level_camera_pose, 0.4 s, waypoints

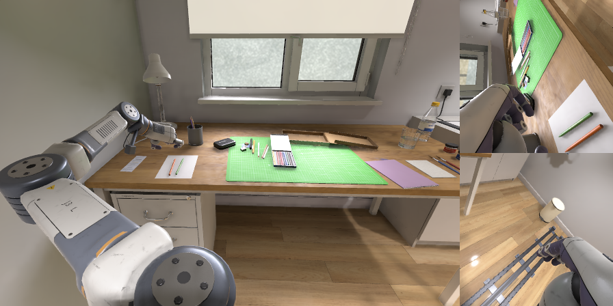R 572 171 -25, 0 100 0, 96 0 29, 96, tips 15 -12 123, 21 106 124, 4 106 125, -13 107 122, -28 104 102. L -239 346 763, -11 78 62, -99 0 -17, 28, tips 16 -17 107, 16 -76 108, 6 -44 74, -10 -40 66, -21 -39 60. Base. Head 73 26. Camera 471, 0 43 90, 100 0 0
R643543244500600500596500529096t500500500i500500500m500500500r500500500l500500500 L440587441489578562401500483028t500500500i500500500m500500500r500500500l500500500 B500500500 E500500

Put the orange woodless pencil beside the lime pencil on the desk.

done
